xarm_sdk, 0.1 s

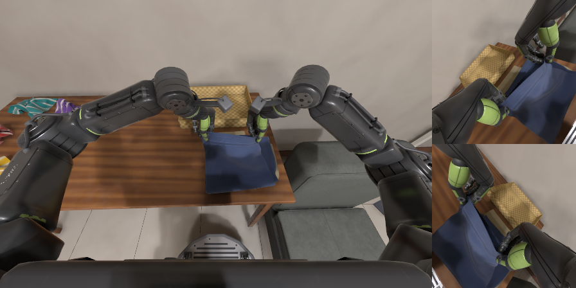R 434 -127 967, -18 0 -98, 90 40 -16, 1, tips 13 30 126, 20 46 119, 5 46 114, -13 57 122, -28 49 109. L 427 26 969, -18 -4 -98, -93 34 16, 0, tips 13 -40 123, 22 -50 126, 3 -49 127, -13 -47 121, -28 -49 109. Base. Head 0 52. Camera 98 -1 1352, 62 0 -79, 0 -100 0
right.set_servo_cartesian([433.8, -127.0, 967.3, -170.7, -4.2, 113.5])
right.set_gripper_position(9)
right.move_thumb(13.4, 30.0, 126.2)
right.move_index(20.3, 46.4, 118.7)
right.move_middle(4.8, 45.5, 113.8)
right.move_ring(-12.6, 57.1, 122.0)
right.move_little(-27.7, 48.8, 109.5)
left.set_servo_cartesian([427.3, 26.3, 969.2, 170.9, -5.6, -109.3])
left.set_gripper_position(0)
left.move_thumb(13.2, -40.4, 122.7)
left.move_index(22.0, -50.3, 125.7)
left.move_middle(3.1, -49.2, 126.6)
left.move_ring(-13.0, -46.6, 121.4)
left.move_little(-28.0, -49.1, 109.3)
base.move(0.0, 0.0, 0.0)
head.move(0.0, 51.9)

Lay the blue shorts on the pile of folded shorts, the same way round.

right.set_servo_cartesian([450.4, -126.3, 951.3, -168.4, -5.3, 113.2])
right.set_gripper_position(0)
right.move_thumb(12.8, 43.8, 123.3)
right.move_index(20.3, 41.8, 116.9)
right.move_middle(5.4, 40.0, 110.1)
right.move_ring(-12.7, 57.0, 122.0)
left.set_servo_cartesian([445.6, 26.8, 953.3, 168.5, -6.6, -109.1])
left.move_thumb(21.8, -77.9, 99.5)
left.move_index(17.5, -22.7, 110.5)
left.move_middle(5.6, -33.7, 117.4)
left.move_ring(-13.0, -47.1, 121.5)
left.move_little(-27.9, -49.8, 109.3)
base.move(0.2, 0.0, 0.0)
head.move(0.1, 51.8)
